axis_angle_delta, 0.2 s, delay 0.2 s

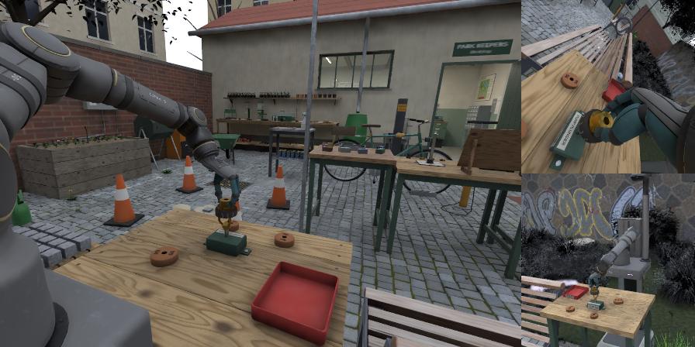R 524 7 134, 0 1 -100, -21 -98 -1, 23, tips 12 22 104, 18 58 105, 3 57 104. Base. Camera 0 -298 361, 90 36 -25, 38 -92 2

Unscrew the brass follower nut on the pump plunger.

position: -0.1 0.1 0.1; rotation: 0.00 -0.01 1.00 61.0; gripper: 0.8; thumb: 0.4 2.3 -0.8; index: -0.1 -1.6 -0.5; middle: 0.1 -0.7 -0.2
base: 0.0 0.0 0.0
